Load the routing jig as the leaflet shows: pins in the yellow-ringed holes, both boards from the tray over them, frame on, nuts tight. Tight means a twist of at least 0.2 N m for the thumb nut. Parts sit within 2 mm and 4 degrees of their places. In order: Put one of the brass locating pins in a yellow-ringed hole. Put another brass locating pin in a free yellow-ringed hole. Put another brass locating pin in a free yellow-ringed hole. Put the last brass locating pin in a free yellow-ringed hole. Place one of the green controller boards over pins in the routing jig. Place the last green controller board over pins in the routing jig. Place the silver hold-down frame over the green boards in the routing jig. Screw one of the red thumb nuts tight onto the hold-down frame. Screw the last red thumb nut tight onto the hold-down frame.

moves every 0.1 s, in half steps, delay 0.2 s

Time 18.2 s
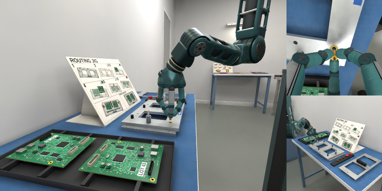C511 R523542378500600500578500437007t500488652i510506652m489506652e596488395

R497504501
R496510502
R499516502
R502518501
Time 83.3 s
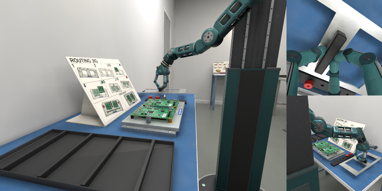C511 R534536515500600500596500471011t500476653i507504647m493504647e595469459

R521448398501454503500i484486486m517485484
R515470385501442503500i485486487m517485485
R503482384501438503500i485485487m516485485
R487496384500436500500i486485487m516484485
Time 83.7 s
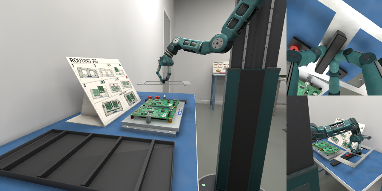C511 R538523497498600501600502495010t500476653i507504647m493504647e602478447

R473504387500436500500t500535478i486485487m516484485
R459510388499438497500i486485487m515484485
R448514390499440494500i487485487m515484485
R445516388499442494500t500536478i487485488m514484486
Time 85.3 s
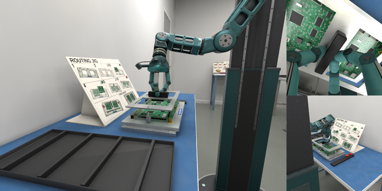C511 R517532418500600500531500595010t500476653i507504647m493504647e588476425

Ri493483491m509482489
Ri494483491m509482489
R500502500498500499500t500537475i494483491m508482489
R500506500i495483492m508481490
R500508500i495483492m507481490
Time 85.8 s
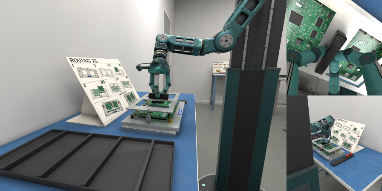C511 R517532418500600500531500595010t500476653i507504647m493504647e588476425

R500508500i496482492m507481490
R501506498i496482493m506481491
R500506500i496482493m506481491
R502506501i496483493m506481491
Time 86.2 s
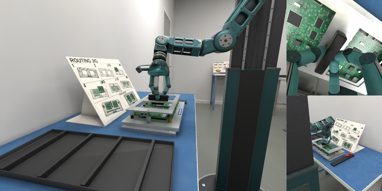C511 R517535418500600499531501595010t500476652i507504647m493504647e587476425

R502506501i496483493m506481491
R500506500i496483493m506481491
R501508498i496483493m506481491
Ri496483493m506481491
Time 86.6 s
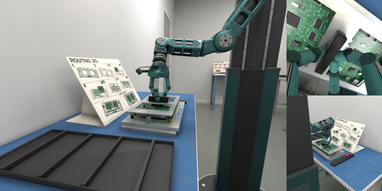C511 R517536418500600499531500595010t500476652i507504647m493504647e587476425

Ri496483493m506481491
Ri496483493m506481491
Ri496483493m506481491
R502502501t500533480i497485495m505484493
Rt500515493i498495498m503495497
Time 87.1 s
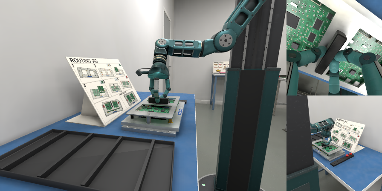C511 R517537418500600500531500595011t500476652i507504647m493504647e587476425

Rt500499500i501500500m499500500
Rt500499500
Rt500499500i502501500m498501500
Rt500499499i502501500m498501500
Rt500497500i505503501m495503501
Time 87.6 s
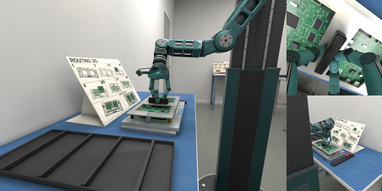C511 R517538418500600499531501595013t500473653i508505647m492505647e587476425

Rt500495500i514508504m486508504
Rt500495500i514508504m485508504
Rt500499500i511506504
R500498500t500502500m494503502
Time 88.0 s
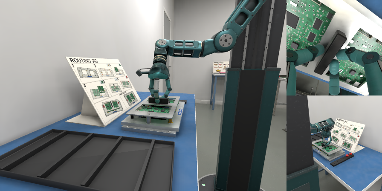C511 R517538418500600499531501595030t500469652i517510649m484509650e587476425

R500488500t500503500
R500476500i502501501
R500468500t500501500
R500464500502502501500
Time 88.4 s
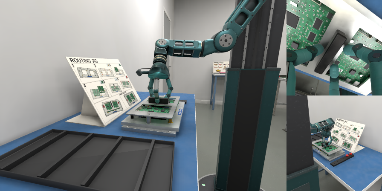C511 R517537418500600499531501595041t500470652i524514652m475514652e587476425

R500474500
hold
hold
R498500499
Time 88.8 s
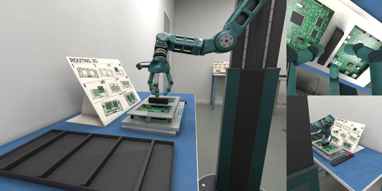C511 R517531418499600500532500595042t500470652i525515653m475514652e588476425

hold
hold
B500500498
B501500489
B504500475
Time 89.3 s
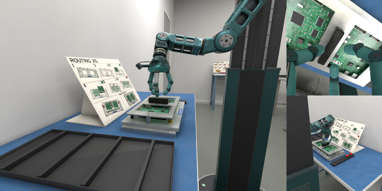C511 R517530418500600500532500595042t500471652i525515653m475514652e588476425

R499500502 B506500460
R499500502 B508500447
B509499436
B510499428
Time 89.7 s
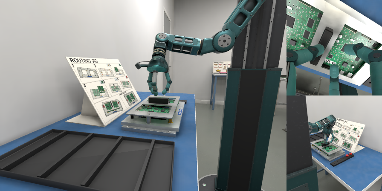C511 R515530427500600500539500592042t500471652i525515653m475514652e586476428

B511499424
R501500503 B511499423
B511499424
R500500500 B510499429
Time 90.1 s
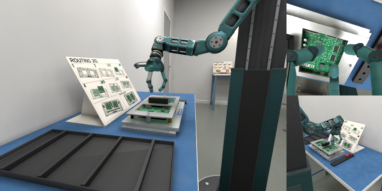C511 R514530449500600500558500582042t500471652i525515653m475514652e583476436

B509499437
B508500448
B506500460
R499500497 B504500474
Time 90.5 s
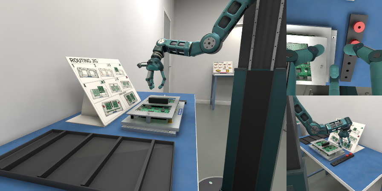C511 R517530470500600500573500569042t500471652i525515653m475514652e582476443

hold
R499498497
R501498498
hold
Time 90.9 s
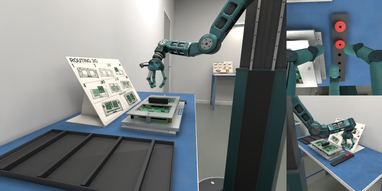C511 R518531476500600500577500564042t500471652i525515653m475514652e582476444

hold
hold
R505506508500508500500t500502500i498499500m501499500
R512514515500518500500t500505499i493496498m506496498
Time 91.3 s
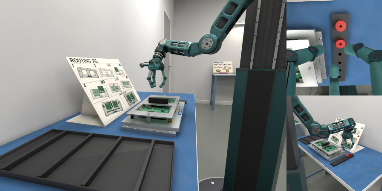C511 R518530476500600500577500564042t500471652i525515653m475514652e582476444

R516526517500532500500t500502500i499499500m501499500
R513536513500542500500
R509540508500544500500
R504536505500538500500
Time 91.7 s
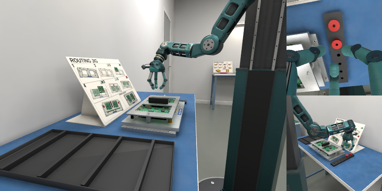C511 R521535479500600500588500547036t500473652i523513652m478513652e585478443

R502532501500526500500
R500526500502514501500
R500516500502506501500
R500506500
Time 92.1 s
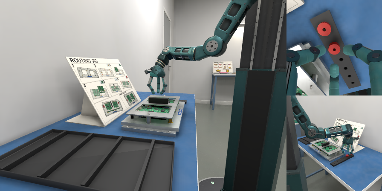C511 R521542479500600500596500528037t500473652i524514653m477513652e587480440

hold
hold
R501512498
R501526498
R501530498
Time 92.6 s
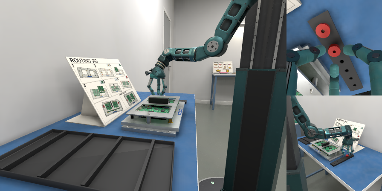C511 R521543479500600500596500527037t500473652i524514653m477513652e588480440

R499524502
R500514500
R500506500
hold
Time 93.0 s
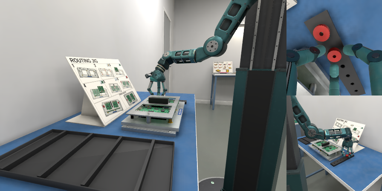C511 R521549479500600500596500528037t500473652i524514653m477513652e587480441

hold
Rt500502500i497498500m502499500
Rt500504500i495497500m504498500
Rt500504500
Rt500504500i495497500m504498500
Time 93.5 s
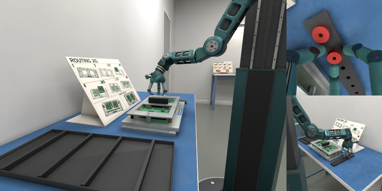C511 R521549479500600500596500528035t500474652i522513653m477513652e587480441

Rt500504500i495497500m504498500
Rt500504500i495497500m504498500
Rt500504500i495497499m504498500
Rt500503499i495497497m504498498
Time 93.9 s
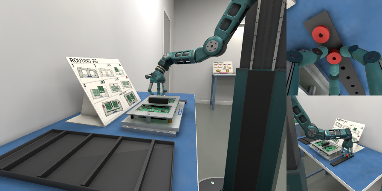C511 R521549479500600500596500528024t500479652i517510653m482510652e587480441

Rt500510495i486492492m513492493
Rt500517491i478487486m521488487
R500496500t500519490i476486484m523487485
R500480500t500515492i479488487m520489488
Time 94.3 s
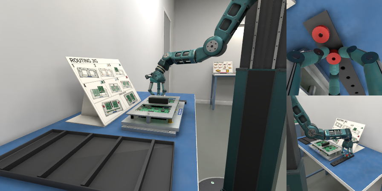C511 R521549479500600500596500528020t500481652i515509652m484509652e587480441

R501460498500498500500t500512494i483490490m516491491
R501444494500480500500
R504436486501460498500
R507440474500444500500t500514494i481489489m518490490
